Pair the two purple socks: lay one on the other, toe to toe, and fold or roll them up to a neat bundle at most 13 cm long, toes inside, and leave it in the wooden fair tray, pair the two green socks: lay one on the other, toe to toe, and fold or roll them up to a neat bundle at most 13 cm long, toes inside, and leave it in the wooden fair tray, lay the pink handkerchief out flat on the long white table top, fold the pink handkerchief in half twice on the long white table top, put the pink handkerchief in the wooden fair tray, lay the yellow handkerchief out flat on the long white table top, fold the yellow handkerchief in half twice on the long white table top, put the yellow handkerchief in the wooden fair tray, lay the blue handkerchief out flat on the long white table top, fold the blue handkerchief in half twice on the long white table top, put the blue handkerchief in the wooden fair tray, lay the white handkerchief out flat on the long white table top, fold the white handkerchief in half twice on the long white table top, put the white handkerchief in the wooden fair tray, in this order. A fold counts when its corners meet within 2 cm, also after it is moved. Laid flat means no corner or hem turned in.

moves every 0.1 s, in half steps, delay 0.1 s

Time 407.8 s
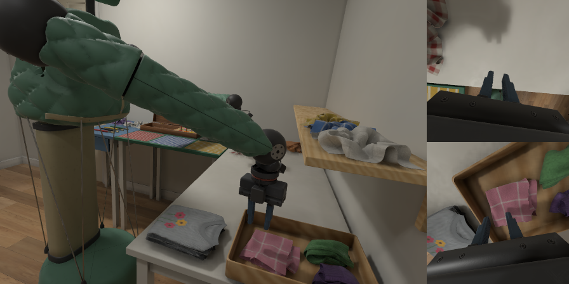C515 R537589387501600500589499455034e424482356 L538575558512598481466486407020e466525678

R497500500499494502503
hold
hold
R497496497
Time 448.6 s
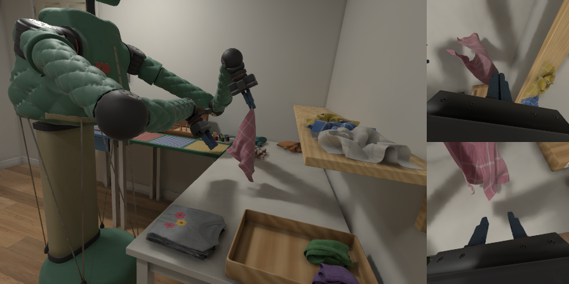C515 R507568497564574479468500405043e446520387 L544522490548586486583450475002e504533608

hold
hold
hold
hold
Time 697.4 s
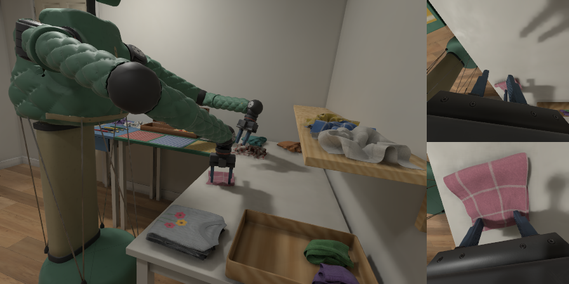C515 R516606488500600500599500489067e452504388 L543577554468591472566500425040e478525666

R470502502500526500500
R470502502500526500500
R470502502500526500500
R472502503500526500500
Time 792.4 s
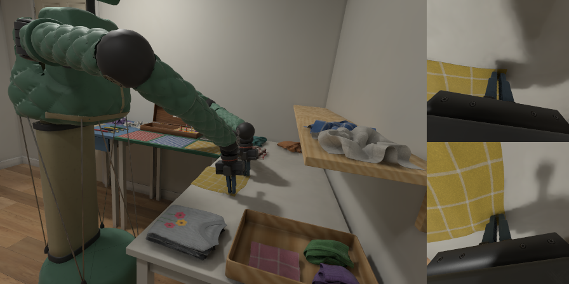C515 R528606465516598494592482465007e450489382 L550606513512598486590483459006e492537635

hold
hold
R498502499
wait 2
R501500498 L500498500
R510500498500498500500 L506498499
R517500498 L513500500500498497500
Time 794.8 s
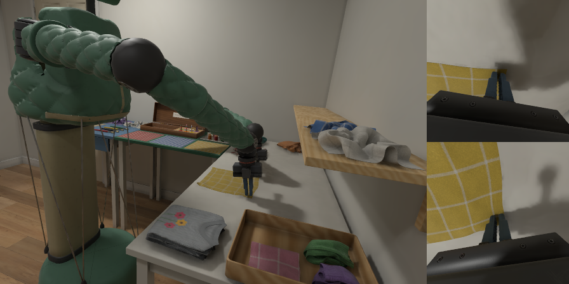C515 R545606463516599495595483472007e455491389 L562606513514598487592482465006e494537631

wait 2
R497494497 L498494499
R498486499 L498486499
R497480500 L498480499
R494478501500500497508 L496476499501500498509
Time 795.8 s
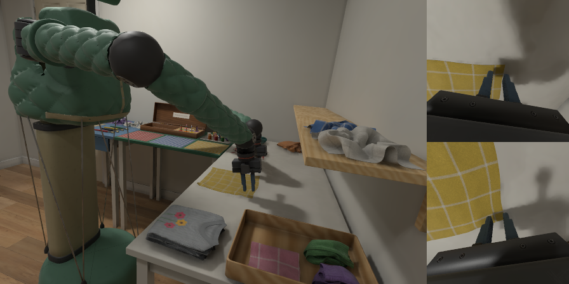C515 R544600464522597493593477470024e453486386 L561600514518597483590477463024e492535637

R453468516494506485500 L456468513489512488500
R447466519494506485509e493482489 L446468516488510490509
R437466521496506486500e493482489 L437466521488510490500
R427464523496506486508 L430462523489512488509
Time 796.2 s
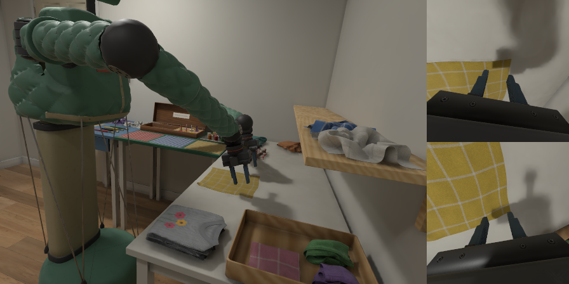C515 R535593467532594488588466467042e451481382 L551594517524593473584466458041e486533649

R420462526496506486500 L422460527489512488500e467482560
R420462526496504486500 L423460525490510490500e466478558
R448474517498502490500 L448474517494506495500
R479490506 L479490504
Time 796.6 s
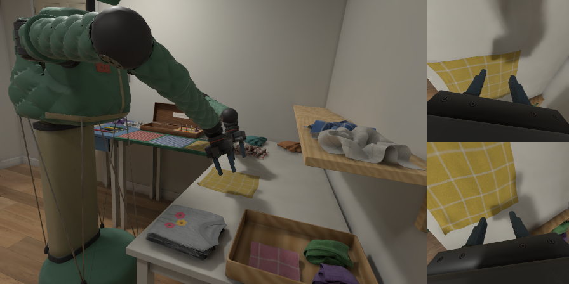C515 R519586473541590484583456466050e449478379 L536586523529589464578456454050e479529662

R498500499
hold
L498498499
hold
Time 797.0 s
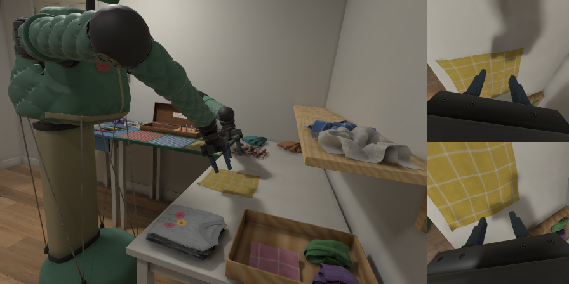C515 R518586473541590484583456465050e449479379 L535586523528589464578457454050e479529662

R494494501 L494496501
L494496501
hold
hold
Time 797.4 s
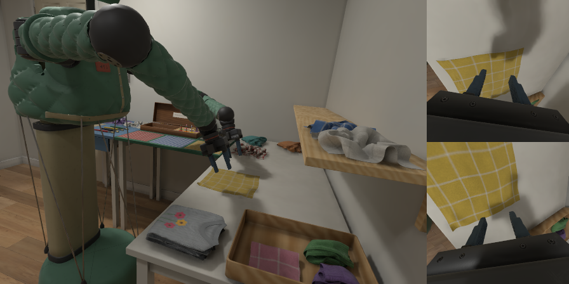C515 R518585473541590484583456465050e449478379 L535586523528589464578457454050e479529662

hold
hold
R460504511497502495509 L463504514497504495510
R426512522495502491518 L429514528493506489521
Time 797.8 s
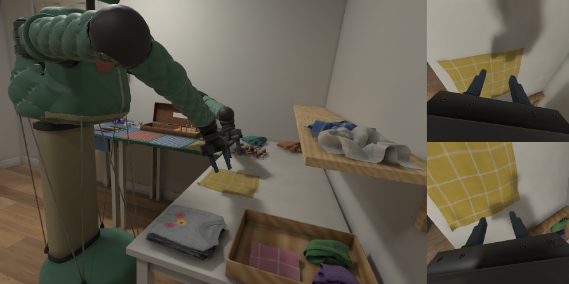C515 R518586473541590484583455465050e449479379 L535586523529589463577456454050e477529664

R412518529494502488500e510534513 L414520536492506488500e450498555
R419520527493502487511e512534517 L421520531490506487510e453496549
R434524521493502487500e512538520 L435522527492506488500e457498540
R442526518493502487509e512540520 L444526522492506488511e460502534
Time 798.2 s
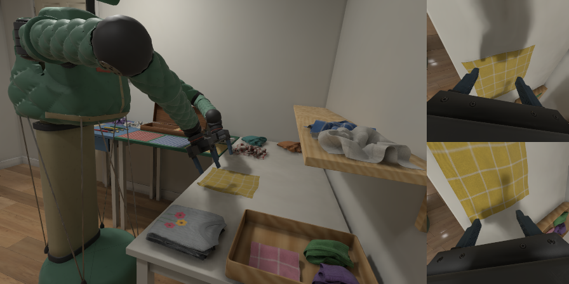C515 R501590479549585479578447466078e450486382 L518590530534583456571446454081e466527675

R454528512494502488500 L456526516492506488500e466504526
R470526509494502488500 L468526510490506490500
R479528504494500488500 L477528507492504491500
R486530504494500488500 L483530505493504492500
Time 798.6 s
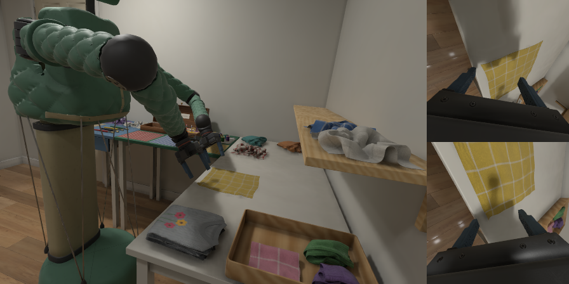C515 R493595481555580475573439468087e452492385 L511595533538578451565439455092e460528680

R490534502495502491500 L487532503493504492500
R492538501495502491500 L489536501493504492500
R493536499496502489500 L492536501493504492500e472536500
R496532499496502489500 L494532501493504492500e466544498
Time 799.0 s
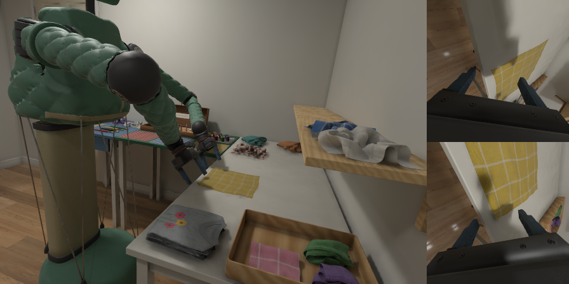C515 R491604482562573471567432470087e454502389 L508604534542573445560433456092e454533682

R497530500 L494530501e473540496
R498526499 L497526500e483532492
R500526497 L498524499e488528490
R497524497 L497520497e488526490
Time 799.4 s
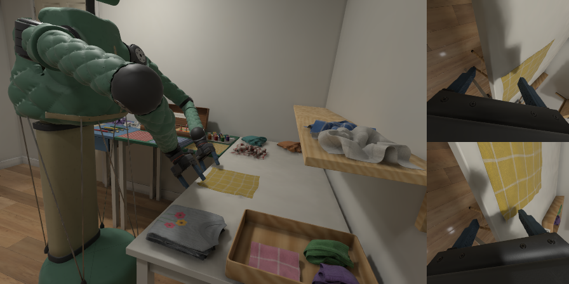C515 R491609482564571470564429470087e454506391 L508610534543570443557430457092e449538682

L498510499e493516492
R498502499 Le501508496
hold
hold
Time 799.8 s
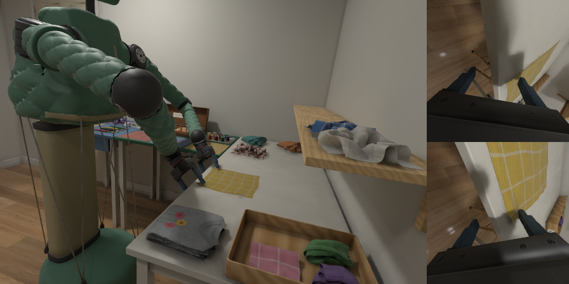C515 R491613482564571470564429470087e454508392 L508613534543570443557430457092e447542681

hold
hold
R498498499 L500498497
R500498497
L500498497
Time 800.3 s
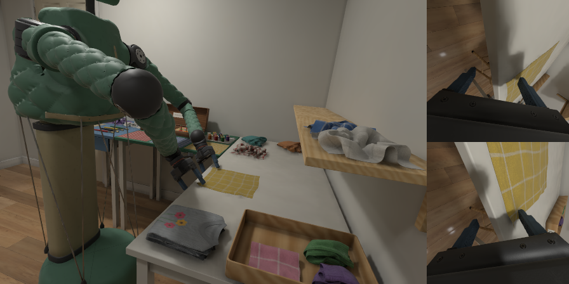C515 R491613482564571470564429470087e454508392 L508613534543570443557430457092e447542681

R498498499
hold
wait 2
R498500499 L498498499
L498500499
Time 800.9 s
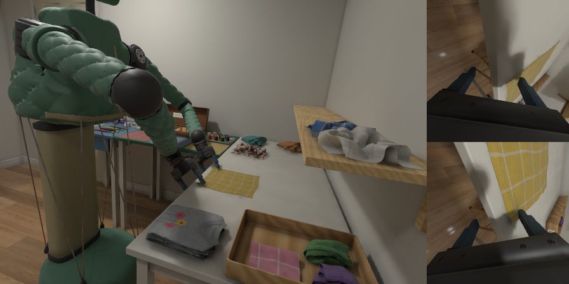C515 R492613482564571470564429470087e454508392 L508613534543570443557430457092e447542681

R498500499
R497500500 L497500500
L497500500
R497500500
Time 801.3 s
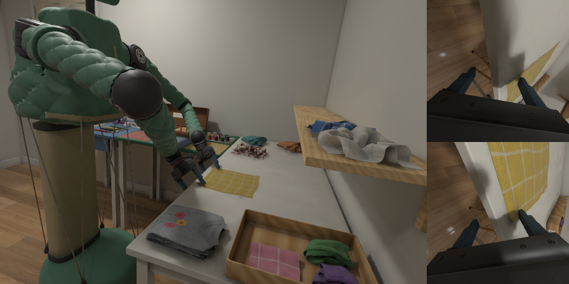C515 R492614482564571470564429470087e454508392 L508614534543570443557430457092e447542681

hold
hold
R497498497
hold
L497498497
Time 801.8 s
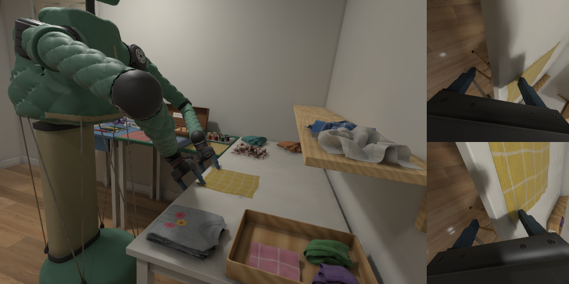C515 R491614482564571470564429470087e454508392 L508614534543570443557430457092e447542681

L497500497
R498500499
L497500500
R498502499
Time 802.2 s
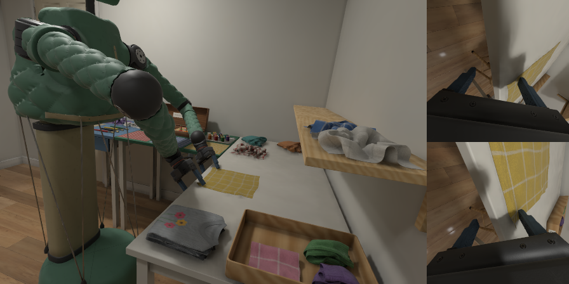C515 R491614482564570470564429471087e454508392 L508614534543570443557430457092e447543681

hold
R498500499
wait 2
R494500501 L494500501
R485500503 L486500504
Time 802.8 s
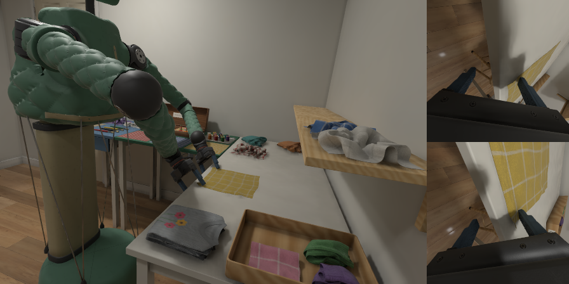C515 R492614482564570470564429471087e454509392 L508614534543570443557430457092e447543681

R478500505 L481500505
R477500507 L477500507
R477500507 L478500505
R477500507 L478500505
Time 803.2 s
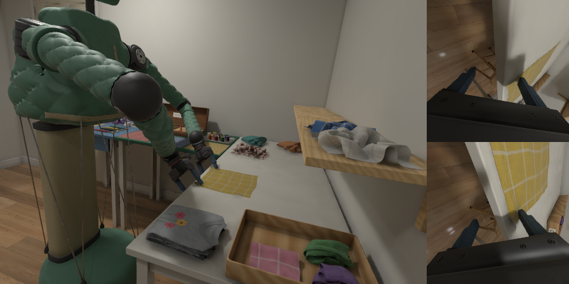C515 R488614483564570470564429471087e454510393 L505614535543570443557430457093e444543683

R477500507 L478500505
R477500507 L477500507
R477500507 L478500508
R477500507 L479500506
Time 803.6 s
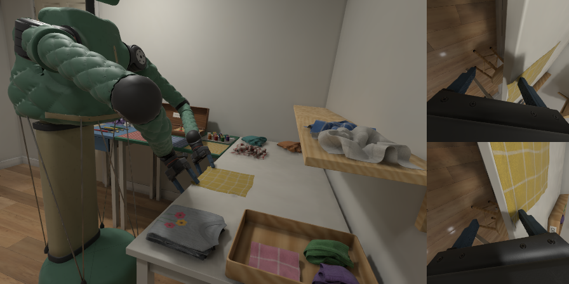C515 R484614484564570470564429471087e453512393 L501614536543570443557430457093e442542684

R482500506 L483500505
hold
R494500501 L494500501
hold
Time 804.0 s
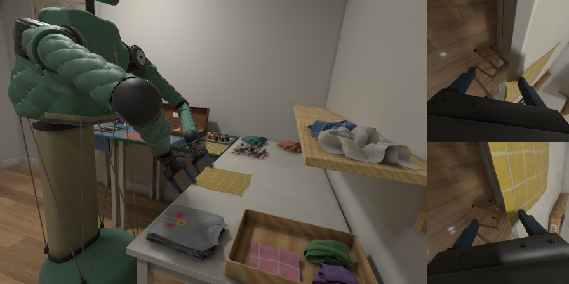C515 R481614485564570470564429471087e453513394 L499614537543570443557430457093e441542685

hold
R498492499502500501493 L497492500500500503493e500504497
R500486497502500501487 L498486499500500503486e498506496
R503482497 L501482496e499506494
R505484497502498501492 L505484494502502501490e505508491
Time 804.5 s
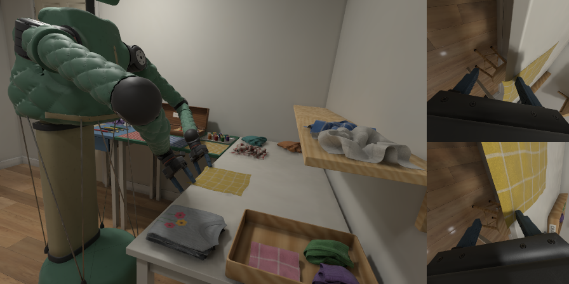C515 R481613485564570470564429470074e453512393 L499613537543570443558430457079e440542685

R511484493 L510484490
R516488490502500501492 L513486487502500501491
R521490486 L517488483
R523490485500500500492 L516490480500500500491
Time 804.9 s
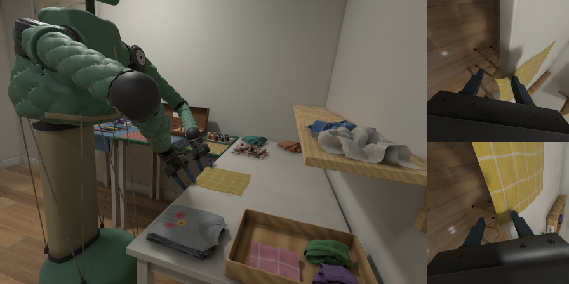C515 R485610484564571471565430470058e453508390 L502610535541571443558431456060e441544683

R518490487 L514492483
R512488492500500500483 L510490488500500500482
R501488498 L501488496
R493486502500500500490 L494486501500500500490
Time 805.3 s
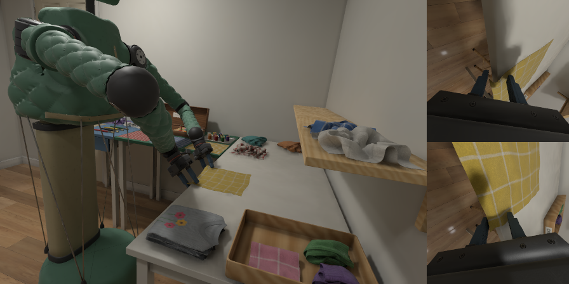C515 R488609482563572471565430470034e452506389 L504609532541571443558432456035e443546681

R489486504500500500490 L491480505498500499490
R489484504500500497490 L485476509501500498490
R483488505500500497490 L481474511501500498490
R485488503500500497493e505496507 L485486509502500501476
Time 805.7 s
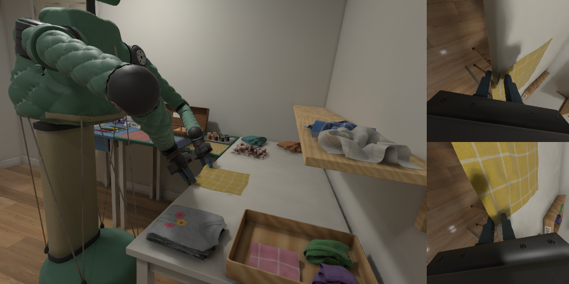C515 R486606483564571471565430470013e452505389 L503606533542571443558431457023e442544683

R486494504500500500494 L488494506
R495496503500500500495
R501500498 L503500497500500500500
L504500495
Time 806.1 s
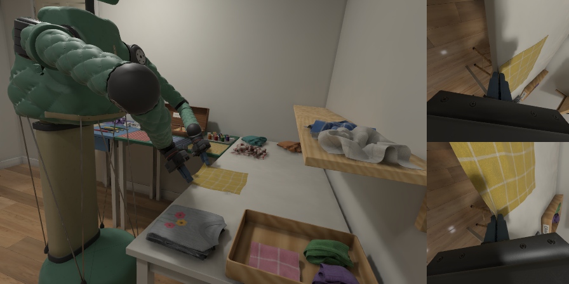C515 R485605483564571471565430471002e453505390 L501605534541570442558431457002e441543684

hold
hold
hold
R500488497500500503500 L498494499503500503500
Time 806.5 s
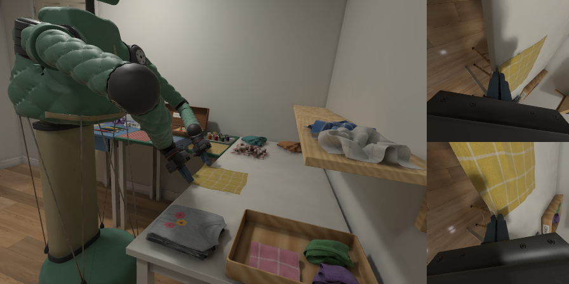C515 R485605483564571471565430470002e453505390 L502605534542570442558430457002e442543684

R503480497503500505500 L501488498505498507500
R505474497504500508500 L504482498507498508500
R508474496504500508500 L507478495505498507500
R512472494504500508500 L509478495505498507500
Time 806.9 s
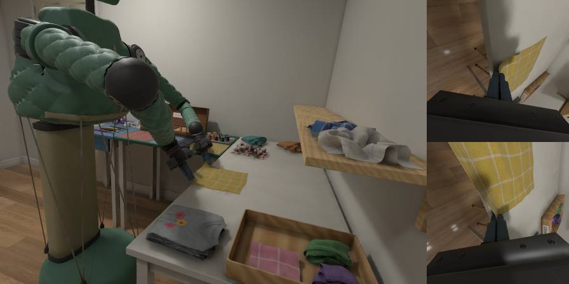C515 R486601483560575472568434469002e452501387 L503602533539574445561435456002e445542682

R513472493504500508500 L512476494505498509500
R516470493504500514500 L514474496507498513500
R518468494508500519500 L518472494511498519500e546488478
R523466493508500522500 L522470492512498520500e551488472
